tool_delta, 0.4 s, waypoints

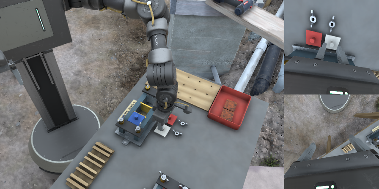R -452 579 513, 0 100 0, 85 0 53, 110. L 91 826 539, 0 100 0, -51 0 -86, 34. Base. Camera 1716, 1 76 64, 100 -1 0

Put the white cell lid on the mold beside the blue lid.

L502500524 B500500500
